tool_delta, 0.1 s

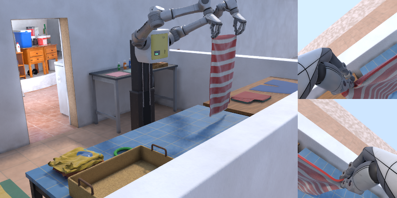R 438 156 2023, -10 99 10, 70 14 -70, 0, tips 17 42 135, 26 53 135, 7 55 136, -11 51 131. L 659 156 2246, -10 99 10, -70 -14 70, 0, tips 17 -44 134, 25 -55 136, 3 -55 135, -11 -51 131. Base. Camera 810, -1 28 96, 100 3 0

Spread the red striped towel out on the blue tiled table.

R500500500500500500500t505539480i492478489m499488494r500500500 L499500500500500500500t505463481i494523488m502512494r500499500 B500499500
